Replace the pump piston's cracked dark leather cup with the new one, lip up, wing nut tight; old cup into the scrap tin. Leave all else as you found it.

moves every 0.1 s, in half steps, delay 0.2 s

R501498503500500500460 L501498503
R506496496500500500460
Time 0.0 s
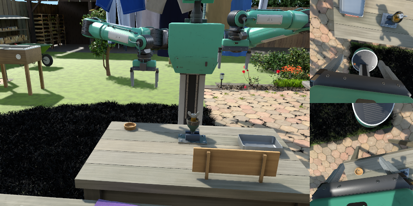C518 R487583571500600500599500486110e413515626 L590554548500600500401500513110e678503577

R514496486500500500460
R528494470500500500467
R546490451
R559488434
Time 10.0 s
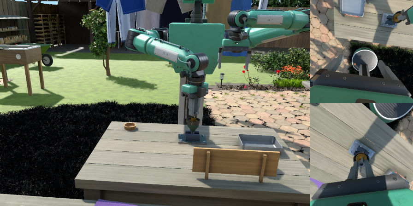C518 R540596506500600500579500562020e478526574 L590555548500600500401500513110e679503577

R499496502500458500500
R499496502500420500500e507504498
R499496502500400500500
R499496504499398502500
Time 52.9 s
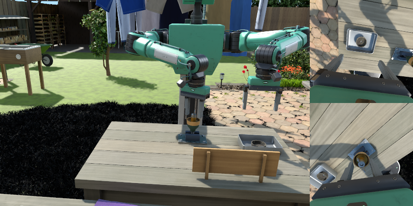C518 R540598506500600500420500560050e478530574 L606586497500600500401500513110e668521566

hold
hold
R499496504500500500460
R497496503498500499460
R497496501498500499460
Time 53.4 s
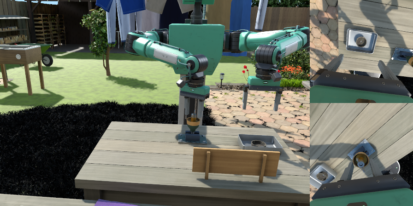C518 R540598506500600500420500560049e478530574 L606586497500600500401500513110e668521566

R497498503
R497498503500506500500
R497498503500534500500
R496498505500566500500
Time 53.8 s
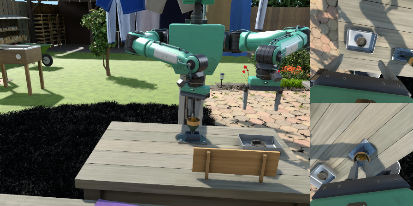C518 R540597506500600499420500560020e477530574 L606586497500600500401500513110e668521566

R496498505500582500500e507498498
R496498505500586500500
R496498505501586498500
R494498504501582498500e508500496
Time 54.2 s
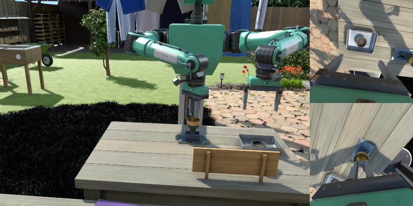C518 R540597506500600499457500590020e478529574 L606586497500600500401500513110e668521566

R496498505500570500500
R497498503500556500500
R499498504500544500500
R499498504500536500500
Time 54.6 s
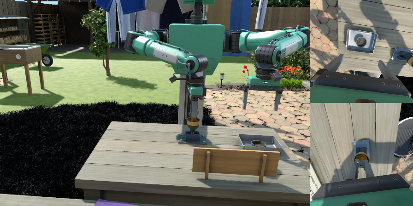C518 R540597506500600499506501600020e477529574 L606586497500600500401500513110e668521566

R497498503500530500500
R497498503500526500500
R497498503500522500500
R497498503500520500500e506496500
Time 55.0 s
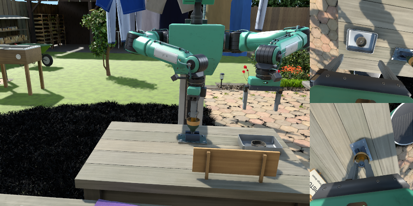C518 R540597506500600500531500595021e478529574 L606586497500600500401500513110e668521566

hold
hold
hold
R497498503498520499500
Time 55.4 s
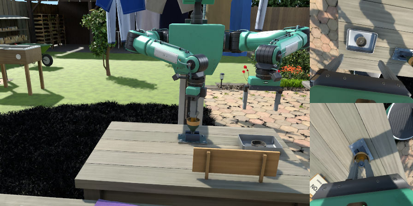C518 R540597506500600500541500591020e478528574 L606586497500600500401500513110e668521566

R497498503498534499500
R497498503500536500500
R496498505500530500500
hold
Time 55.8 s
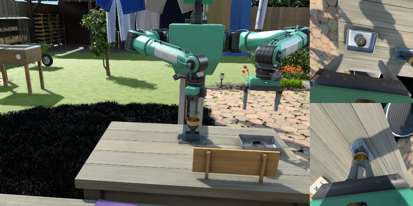C518 R540597506500600500551500586020e478528574 L606586497500600500401500513110e668521566

hold
R497498503500510500500
hold
hold
R497498503498510499525
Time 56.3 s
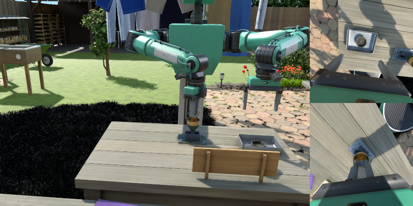C518 R540597506500600500557500582020e478528574 L606586497500600500401500513110e668521566

hold
hold
hold
R499496504
